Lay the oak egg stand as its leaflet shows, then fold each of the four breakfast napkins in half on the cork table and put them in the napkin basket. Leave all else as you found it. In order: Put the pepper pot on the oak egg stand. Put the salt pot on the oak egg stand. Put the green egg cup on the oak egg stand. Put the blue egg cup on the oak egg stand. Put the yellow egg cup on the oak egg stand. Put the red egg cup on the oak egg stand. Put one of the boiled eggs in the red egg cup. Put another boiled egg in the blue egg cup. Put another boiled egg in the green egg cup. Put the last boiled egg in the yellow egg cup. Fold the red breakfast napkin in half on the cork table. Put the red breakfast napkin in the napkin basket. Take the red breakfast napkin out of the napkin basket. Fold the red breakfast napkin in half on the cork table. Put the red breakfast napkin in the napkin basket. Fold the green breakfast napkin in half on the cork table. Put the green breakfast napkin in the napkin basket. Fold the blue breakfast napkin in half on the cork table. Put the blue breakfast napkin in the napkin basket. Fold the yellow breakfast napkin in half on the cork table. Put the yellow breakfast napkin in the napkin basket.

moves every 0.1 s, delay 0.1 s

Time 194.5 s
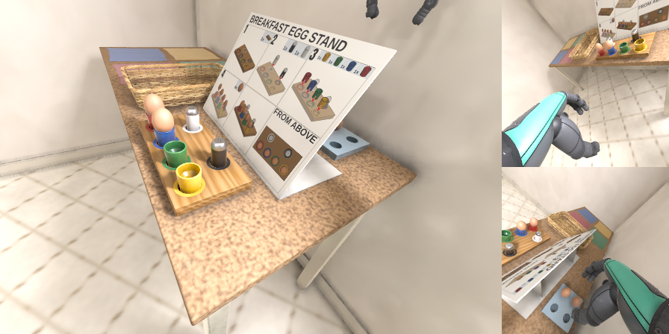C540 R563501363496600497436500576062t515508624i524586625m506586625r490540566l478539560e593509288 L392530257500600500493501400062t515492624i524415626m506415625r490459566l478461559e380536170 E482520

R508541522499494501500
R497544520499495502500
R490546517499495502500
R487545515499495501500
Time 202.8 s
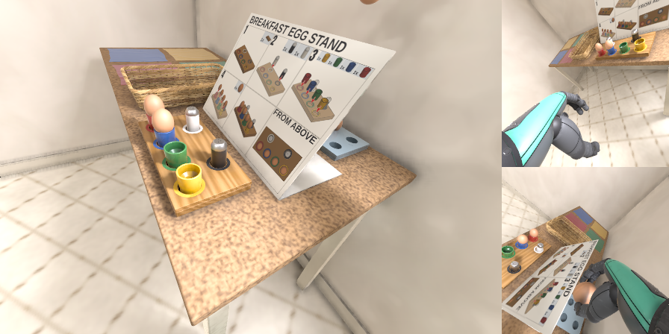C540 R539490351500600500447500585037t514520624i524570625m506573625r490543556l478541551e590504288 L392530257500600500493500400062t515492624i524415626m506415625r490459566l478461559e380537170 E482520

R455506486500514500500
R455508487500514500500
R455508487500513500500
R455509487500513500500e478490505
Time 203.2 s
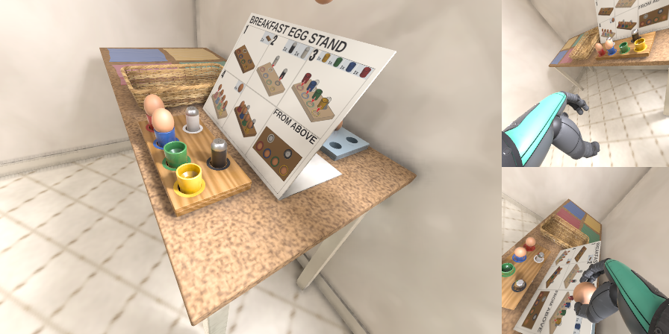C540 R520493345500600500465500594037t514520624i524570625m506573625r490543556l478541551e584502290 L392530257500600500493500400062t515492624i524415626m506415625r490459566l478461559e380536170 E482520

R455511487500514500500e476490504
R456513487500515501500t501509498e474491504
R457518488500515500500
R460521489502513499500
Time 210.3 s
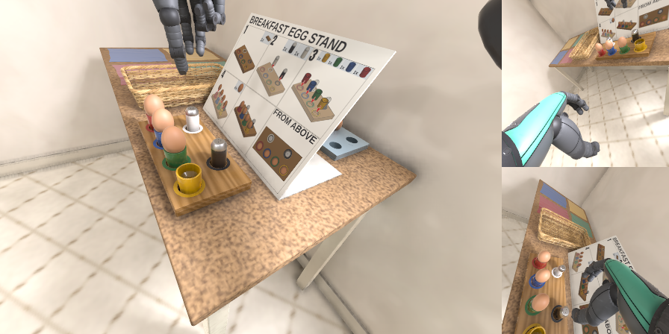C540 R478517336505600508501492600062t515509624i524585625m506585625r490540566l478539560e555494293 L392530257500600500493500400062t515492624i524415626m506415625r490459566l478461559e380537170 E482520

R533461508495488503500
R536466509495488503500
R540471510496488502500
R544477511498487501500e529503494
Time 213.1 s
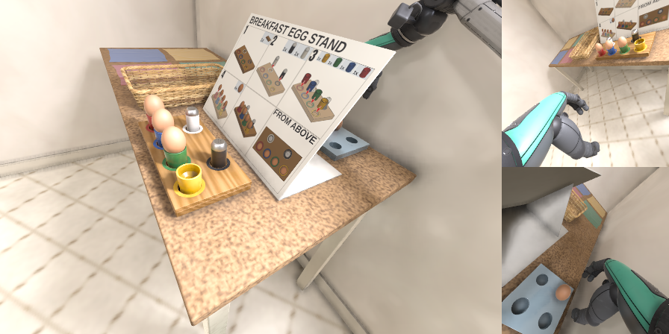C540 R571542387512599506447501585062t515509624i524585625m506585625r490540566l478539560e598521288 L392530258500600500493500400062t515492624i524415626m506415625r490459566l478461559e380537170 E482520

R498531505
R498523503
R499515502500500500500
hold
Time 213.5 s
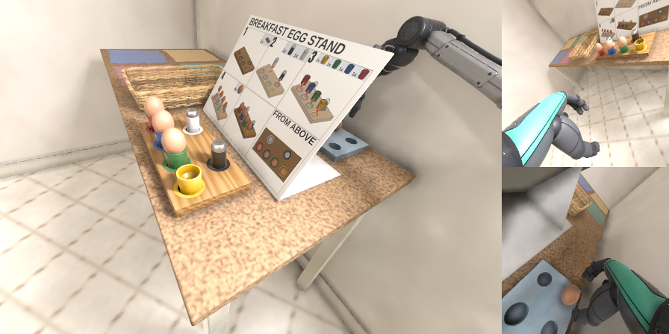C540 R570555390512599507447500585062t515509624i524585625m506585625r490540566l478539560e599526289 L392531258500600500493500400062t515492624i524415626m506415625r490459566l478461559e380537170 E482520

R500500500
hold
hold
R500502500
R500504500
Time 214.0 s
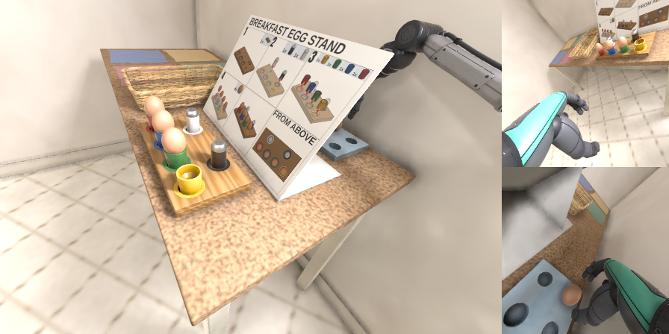C540 R570556390512599508447500585062t515509624i524585625m506585625r490540566l478539560e599527289 L392531258500600500493500400062t515492624i524415626m506415625r490459566l478461559e380537170 E482520

R500506499
R500508499
R500510499
R500511500
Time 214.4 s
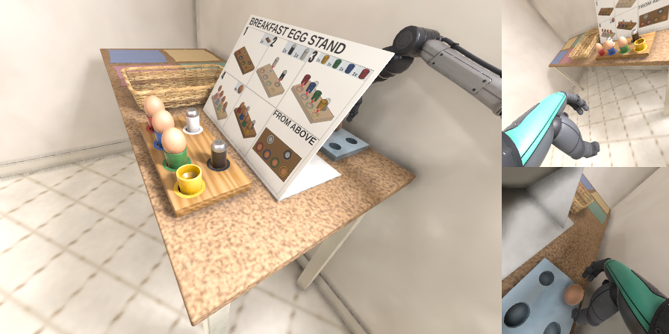C540 R570558390512599507447500585062t515509624i524585625m506585625r490540566l478539560e599528288 L392531258500600500493500400062t515492624i524415626m506415625r490459566l478461559e380537170 E482520

R500511500
R500511500
R500510500
R500508500
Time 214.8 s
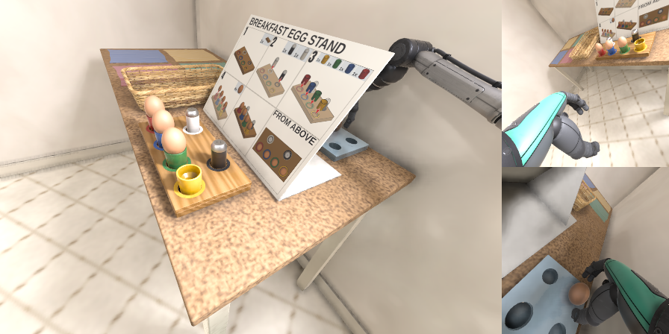C540 R570563390512599507447500585062t515509624i524585625m506585625r490540566l478539560e600529288 L392531258500600500493500400062t515492624i524415626m506415625r490459566l478461559e380537170 E482520

R500506499
R500504499
hold
R500500500
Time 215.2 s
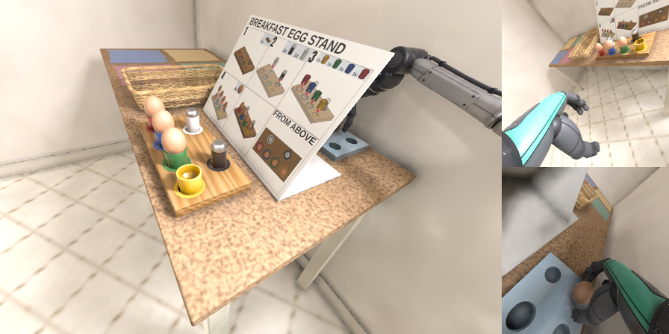C540 R570566390512599507447500585062t515509624i524585625m506585625r490540566l478539560e600530288 L392531258500600500493500400062t515492624i524415626m506415625r490459566l478461559e380537170 E482520

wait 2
Rt500505500i500495500m500495500
hold
Rt500505500i500495500m500495500
Rt500504500i500495500m500495500
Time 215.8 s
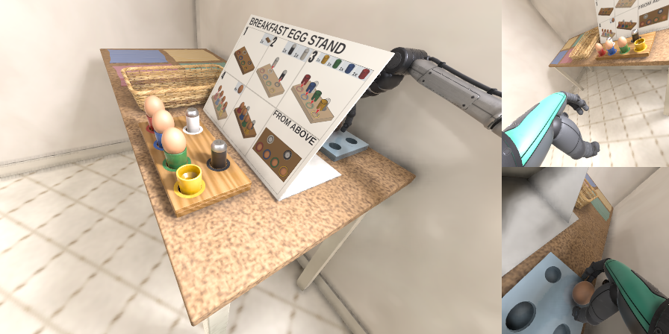C540 R570567390512599507447500585053t515512624i524581625m506581625r490540566l478539560e600530288 L392531258500600500493500400062t515492624i524415626m506415625r490459566l478461559e380537170 E482520

Rt500504500i500495500m500495500
Rt500504500i500495500m500495500
Rt500504500i500495500m500495500
Rt500504500i500495500m500495500
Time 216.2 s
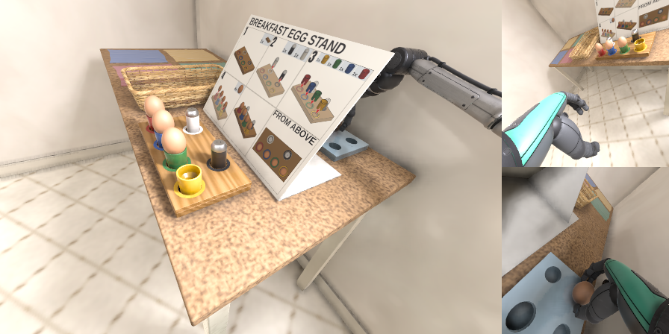C540 R570567390512599507447500585043t515517624i524575625m506575625r490540566l478539560e600530288 L392531258500600500493500400062t515492624i524415626m506415625r490459566l478461559e380537170 E482520

Rt500504500i500495500m500495500
Rt500499500i500495500m500500499
Rt500503499i500499499m500498499
Rt501508498i500498499m500496498r500501498l501501498
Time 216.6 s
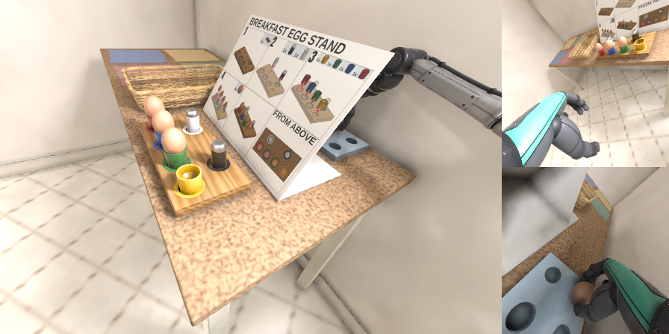C540 R569566390512599508447500585040t515517625i524571626m506573625r490540566l478539560e600530288 L392531258500600500493500400062t515492624i524415626m506415625r490459566l478461559e380537170 E482520

Rt501509499m500496499r500500497
Rt501506500r500500497l501500497
Rt500505500r500500497l500500498
Rr500500497l500500498
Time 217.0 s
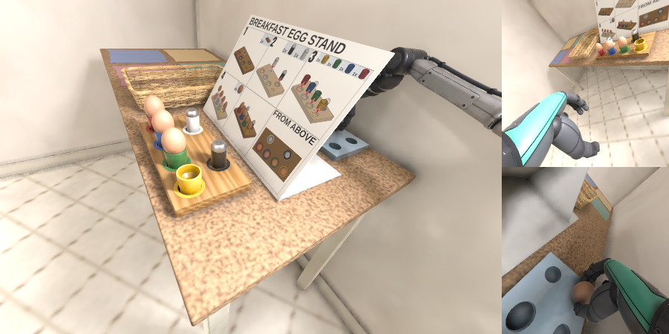C540 R570567390512599507447500585038t515519624i524572625m507573625r490540563l479539557e600530288 L392531258500600500493500400062t515492624i524415626m506415625r490459566l478461559e380537170 E482520

Rt500506499r500500497l500500498
hold
Rr500501498l500501498
R500498500
R500494500
R500489500
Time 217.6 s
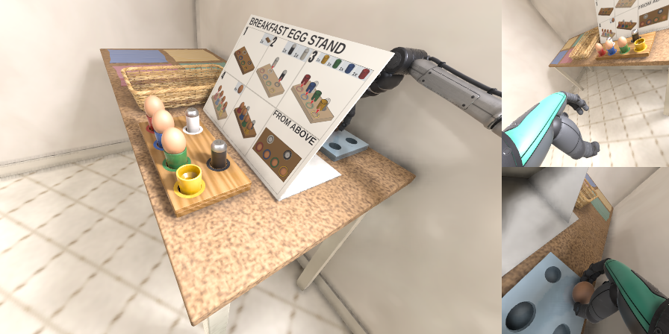C540 R570566390512599507447500585038t515519624i524572625m507573625r490541559l479540554e600530288 L392531258500600500493500400062t515492624i524415626m506415625r490459566l478461559e380537170 E482520

R500485500
R500483499
R500483499
R500486500t500507499i499497500r500501499
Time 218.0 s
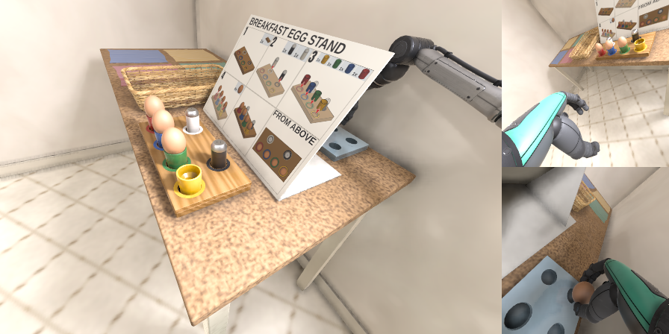C540 R570561390512599508447500585038t515519624i524572625m507573625r490541559l478540553e600529288 L392531258500600500493500400062t515492624i524415626m506415625r490459566l478461559e380537170 E482520

R500489500l500501499
R500493500t500508498i499496499m500496499r500501498
Rl500501498
Rt500509498i500495499m500495499r499501498
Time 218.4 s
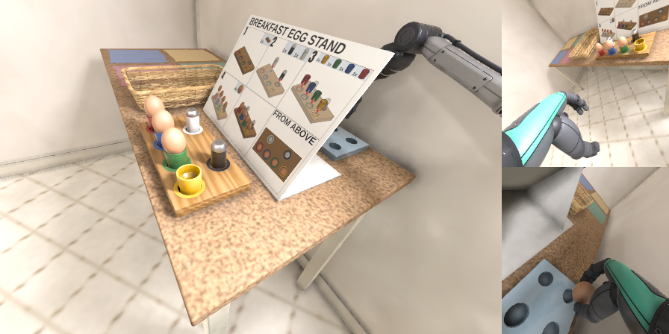C540 R570556390512599507447500585038t515519624i523572625m507573625r490542558l478541553e599527289 L392531258500600500493500400062t515492624i524415626m506415625r490459566l478461559e380537170 E482520

Rt500509499
hold
R500495498
R501488496
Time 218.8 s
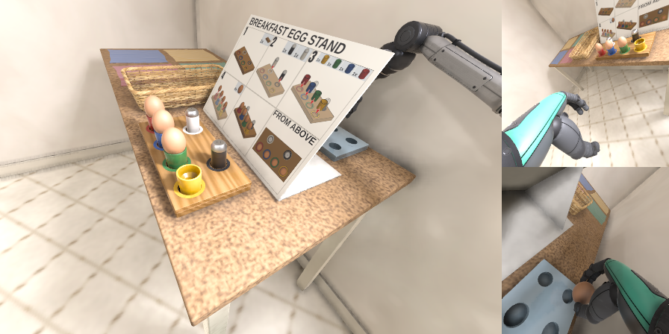C540 R570556390512599507447500585038t515519624i524571625m507572625r490543556l478542551e599527289 L392531258500600500493500400062t515492624i524415626m506415625r490459566l478461559e380537170 E482520

R502479493500500501500e503491496
R503472490499500501500
R504465488499500501500
R505460486499500501500
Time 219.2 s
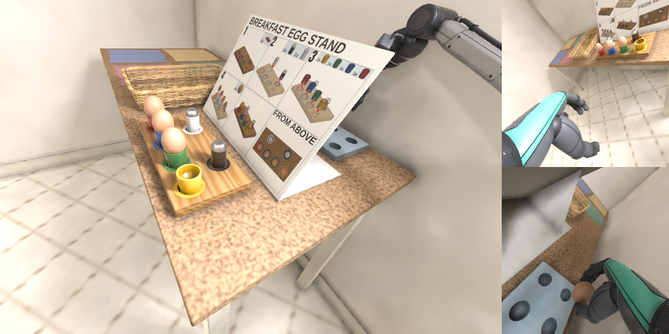C540 R570548388511599507447500585038t515519624i524571625m507572625r490543556l478542551e600524287 L392531258500600500493500400062t515492624i524415626m506415625r490459566l478461559e380537170 E482520

R505457485499500501500
R504455485499500501500
R504455485499500501500
R504456485499500501500e494480498
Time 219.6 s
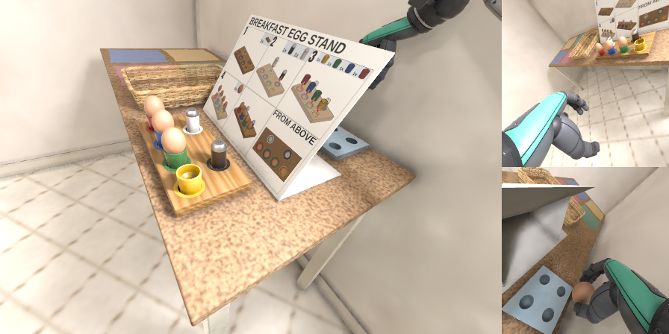C540 R572530381509599506447500585038t515519624i524571625m507572625r490543556l478542551e599519287 L392531258500600500493500400062t515492624i524415626m506415625r490459566l478461559e380537170 E482520

R502456484498500502500
R499456483t502510499
R493459481499500501500
R486462478499499502500
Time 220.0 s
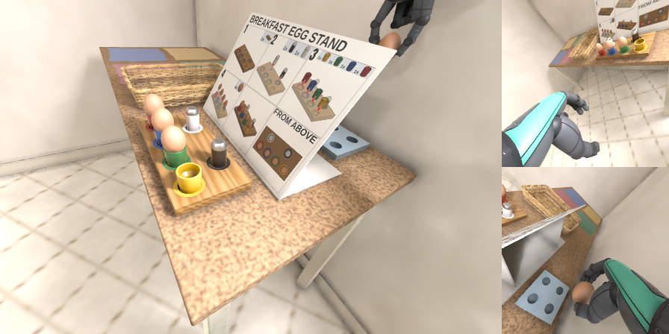C540 R573511374507600504447500585038t515519624i524571625m507572625r490543556l478542551e596510286 L392530257500600500493500400062t515492624i524415626m506415625r490459566l478461559e380536170 E482520

R479467477498499502500
R473473477498499502500
R468478476
R465483476499499502500e498493498
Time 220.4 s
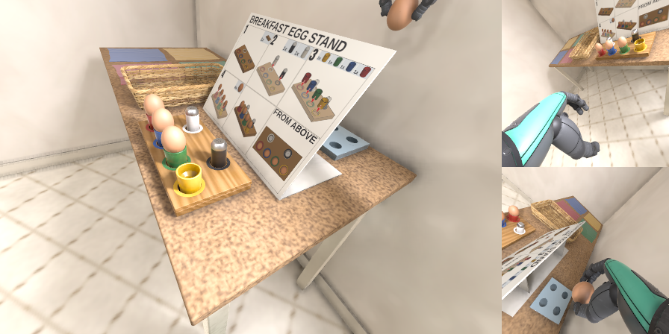C540 R564496364504600503446500584037t516519625i524571625m507572625r490543556l478542551e593505285 L392530257500600500493500400062t515492624i524415626m506415625r490459566l478461559e380536170 E482520

R463486475498499502500e498491496
R463490475498499502500e497494499
R462493475499501502500e498497500
R462498475499506501500t500509498
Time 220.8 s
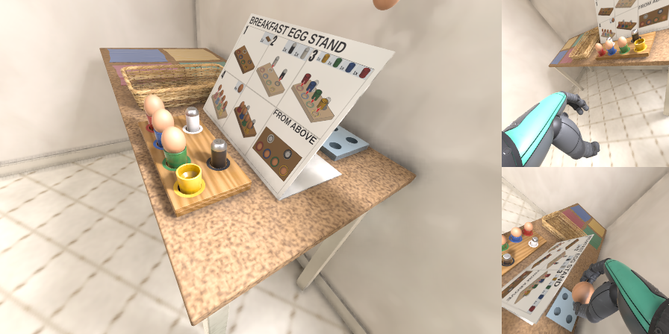C540 R550491355502600501445500584037t516519625i524571625m507572625r490543556l478542551e592502285 L392530258500600500493500400062t515492624i524415626m506415625r490459566l478461559e380537170 E482520

R463501473499511501500
R464505472500513500500
R464507473500514500500
R464508473500514500500e492491500
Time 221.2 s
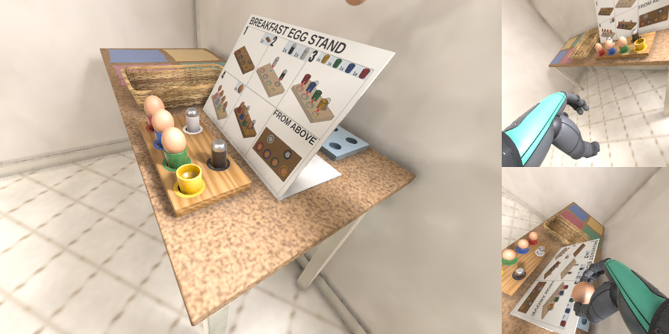C540 R532491343500600501457500590037t515519624i524571625m507572625r490543556l478542551e592501285 L392531258500600500493500400062t515492624i524415626m506415625r490459566l478461559e380537170 E482520

R464509473500514500500e489489500
R464509473500515500500e485488501
R464512475499515500500e481488503
R464516477499515500500e479488504
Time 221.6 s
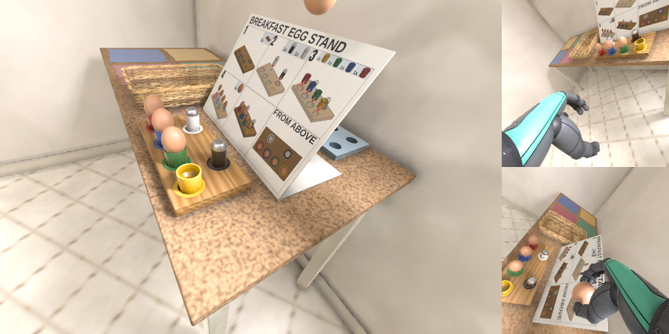C540 R518495332501600501475499597038t515519624i524571625m507572625r490543556l478542551e587497285 L392530258500600500493500400062t515492624i524415626m506415625r490459566l478461559e380537170 E482520

R465521479500515501500
R466525482501513501500
R468529485502511501500
R470532488502510501500
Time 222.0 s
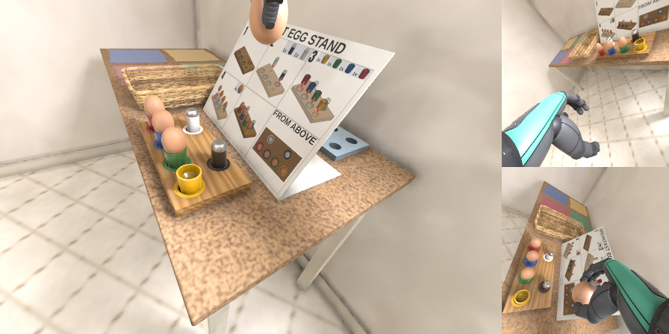C540 R500505322500600501499499600038t515519624i524571625m507572625r490543556l478542551e578493288 L392531258500600500493500400062t515492624i524415626m506415625r490459566l478461559e380537170 E482520

R472534491502509501500e479499506
R474536494502509502500e479500506
R475537495502510502500
R476538495502511502500
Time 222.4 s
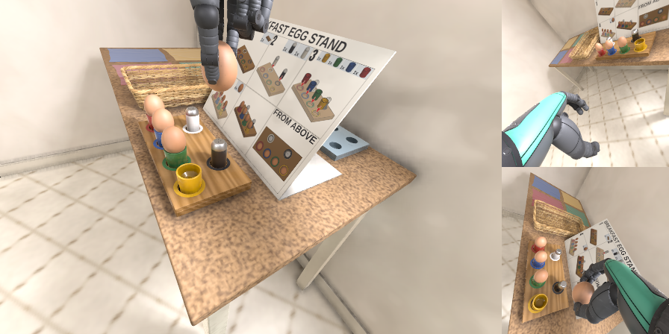C540 R488519318498600504513496599038t515519624i524571625m507572625r490543556l478542551e568493290 L392530258500600500493500400062t515492624i524415626m506415625r490459566l478461559e380537170 E482520

R478539496502510501500
R482540497502507501500
R489539498e486509506
R495536499500501500500e494508505
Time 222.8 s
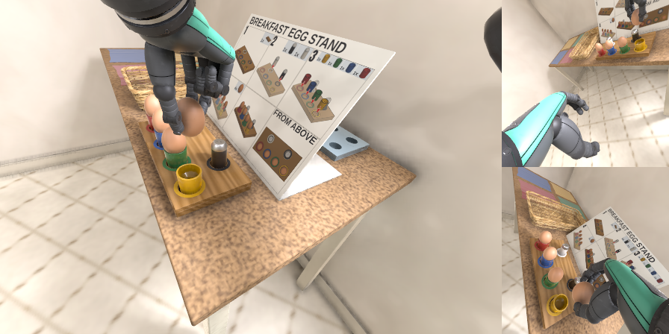C540 R478537317497600508527493596038t515519624i524571625m507572625r490543556l478542551e558496295 L392530258500600500493500400062t515492624i524415626m506415625r490459566l478461559e380537170 E482520

R499529499
R500521500
R500512500
R501505500
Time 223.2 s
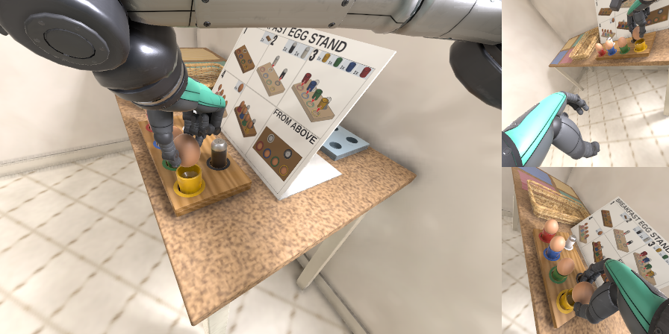C540 R477550317498600508528493596038t515519624i524571625m507572625r490543556l478542551e556500297 L392530257500600500493500400062t515492624i524415626m506415625r490459566l478461559e380537170 E482520

hold
hold
hold
R500500500
R500502500
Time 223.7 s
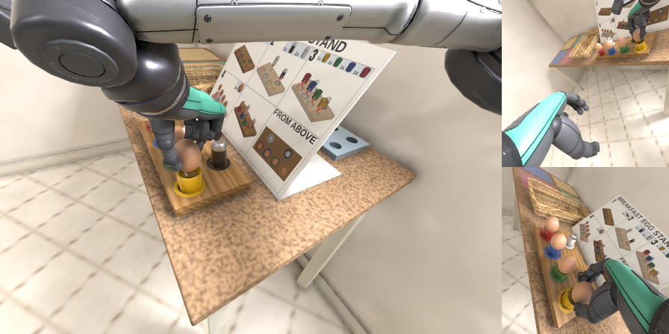C540 R477551317498600507528494596038t515519624i524571625m507572625r490543556l478542551e556500297 L392530257500600500493500400062t515492624i524415626m506415625r490459566l478461559e380537170 E482520

R500504500
R500504501
R500505501
R500506500t499509499m500496500
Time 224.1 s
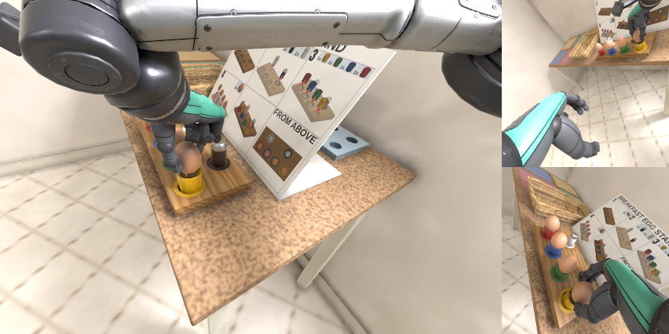C540 R477553317498600508528493596038t515519624i524571625m507572625r490543556l478542551e556501297 L392530257500600500493500400062t515492624i524415626m506415625r490459566l478461559e380537170 E482520

R500506499
R500505500501500500500
R500504500
hold
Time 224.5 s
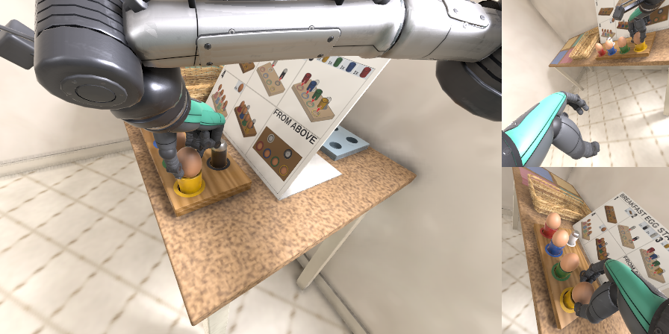C540 R477555317498600508528493596038t514519624i524571625m507573626r490543556l478542551e555502298 L392530257500600500493500400062t515492624i524415626m506415625r490459566l478461559e380537170 E482520

R501501500
hold
R500501500
Rt502509499
hold
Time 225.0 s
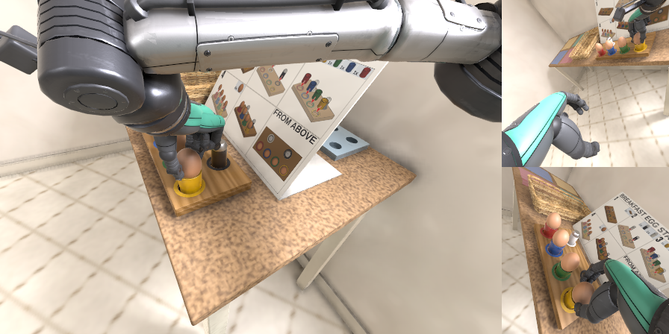C540 R477556317498600508528493596038t514519624i524571625m507573626r490543556l478542551e555502298 L392530258500600500493500400062t515492624i524415626m506415625r490459566l478461559e380537170 E482520

Rt501505499i500498499m500498499
R501500500t499500500i500499500m500500501
Rt499499500i500501500m500501500
R500499500t500499500i500502500m500502500
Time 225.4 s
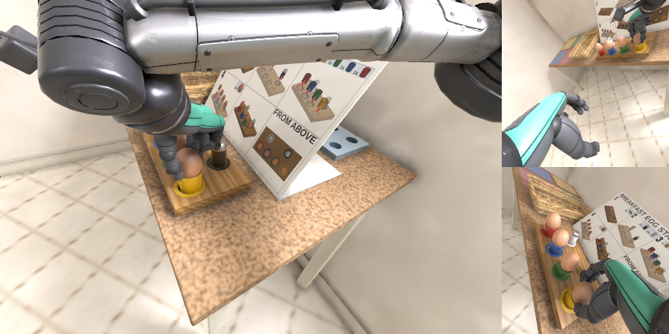C540 R477556317498600508528493596039t514518624i524571625m507573626r490543556l478542551e555502298 L392530257500600500493500400062t515492624i524415626m506415625r490459566l478461559e380537170 E482520

Rt500498500i500503500m500503499
Rt500497500i500503500m500503500
Rt500492500i500509500m500509500r500499502l501498502
R500499500t500494500i500509500r500498506l500499503
R500493500t501496500l501498506
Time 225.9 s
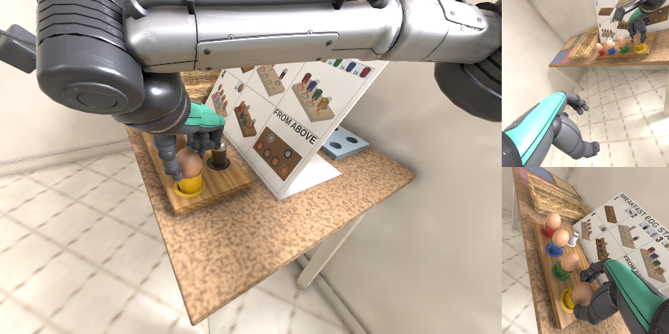C540 R477556317498600508528493596048t514514624i524576625m507578626r490542557l478541552e555502298 L392530257500600500493500400062t515492624i524415626m506415625r490459566l478461559e380537170 E482520

R500485500
R500477500r500500502l500500503
R501471499m499500499r500500502l500500502e503487493
R504466499l500500502
